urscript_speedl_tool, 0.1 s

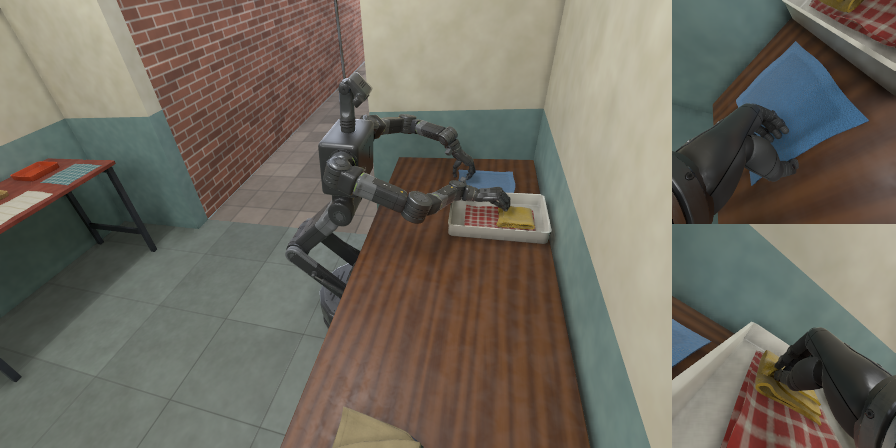R 603 936 1306, 63 76 -15, 72 -65 -24, 0, tips 15 39 125, 21 52 126, 3 50 126, -12 47 121, -27 49 110. L 505 943 1610, -12 99 9, -94 -14 31, 43, tips 15 -18 124, 21 -76 125, 4 -76 125, -12 -76 122, -28 -79 109. Base. Camera 986, -8 58 81, 99 13 0

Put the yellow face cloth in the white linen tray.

speedl(in_tool([0.000, -0.007, -0.006, 0.00, 0.00, 0.00]), a=5) # right
rq_move(255) # right
set_thumb([0.000, 0.000, 0.000]) # right
set_index([0.000, 0.000, 0.000]) # right
set_middle([0.000, 0.000, 0.000]) # right
set_ring([0.000, 0.000, 0.000]) # right
set_little([0.000, 0.000, 0.000]) # right
speedl(in_tool([0.000, 0.000, 0.000, 0.00, 0.00, 0.00]), a=5) # left
rq_move(140) # left
set_thumb([0.000, 0.000, 0.000]) # left
set_index([0.000, 0.000, 0.000]) # left
set_middle([0.000, 0.000, 0.000]) # left
set_ring([0.000, 0.000, 0.000]) # left
set_little([0.000, 0.000, 0.000]) # left
set_base([0.000, 0.000, 0.00])
